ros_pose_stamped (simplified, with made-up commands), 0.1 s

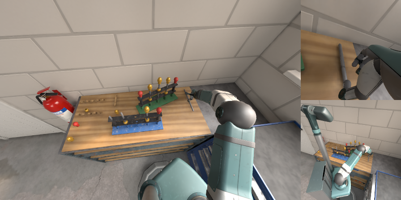R 587 458 39, -8 17 -98, 91 42 0, 26, tips 16 19 107, 16 75 108, 6 44 74. Base. Head 53 54. Camera -17 232 763, 35 47 -81, 80 -60 0
pose: {position: {x: 0.5874, y: 0.4581, z: 0.0385}, orientation: {x: -0.534, y: -0.840, z: -0.051, w: 0.078}}
gripper: {position: 0.0256}
thumb: {thumb_x: 0.0162, thumb_y: 0.0186, thumb_z: 0.1066}
index: {index_x: 0.0165, index_y: 0.0750, index_z: 0.1078}
middle: {middle_x: 0.0063, middle_y: 0.0435, middle_z: 0.0741}
base: {forward: 0.0000, left: 0.0000, turn_left: 0.000}
head: {pan: 0.932, tilt: 0.949}

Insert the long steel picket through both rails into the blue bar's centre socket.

pose: {position: {x: 0.5876, y: 0.4569, z: 0.0293}, orientation: {x: -0.533, y: -0.841, z: -0.052, w: 0.079}}
gripper: {position: 0.0255}
thumb: {thumb_x: 0.0162, thumb_y: 0.0191, thumb_z: 0.1064}
index: {index_x: 0.0165, index_y: 0.0752, index_z: 0.1079}
middle: {middle_x: 0.0063, middle_y: 0.0435, middle_z: 0.0734}
